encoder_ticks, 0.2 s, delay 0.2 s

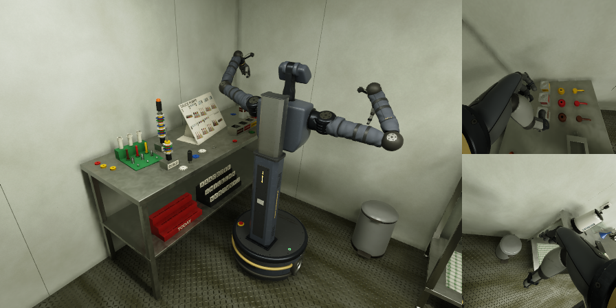R joints 113 98 -67 133 -95 108 -123, 330 -429 1085, 0 0 -100, 87 -50 0, 96, tips 15 -12 123, 21 106 124, 4 106 125, -13 107 122, -28 104 102. L joints 118 75 -79 66 86 -88 22, 523 583 1161, 13 -30 -95, -90 -43 1, 30, tips 16 -16 107, 16 -78 107, 6 -44 74, -10 -40 66, -22 -39 60. Torso joints 602. Base. Camera -1347 -648 1613, 71 53 -46, 61 -79 2
3334,3164,1281,3562,966,3279,652,96,15,-12,123,21,106,124,4,106,125,-13,107,122,-28,104,102,3396,2904,1147,2803,3030,1049,2301,30,16,-16,107,16,-78,107,6,-44,74,-10,-40,66,-22,-39,60,602,0,0,2048

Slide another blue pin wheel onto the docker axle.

3334,3163,1281,3562,966,3279,652,96,15,-12,123,21,106,124,4,106,125,-13,107,122,-28,104,102,3306,2946,1128,2757,2988,1170,2328,30,16,-15,107,16,-78,107,6,-44,74,-10,-40,66,-22,-39,60,602,0,0,2048
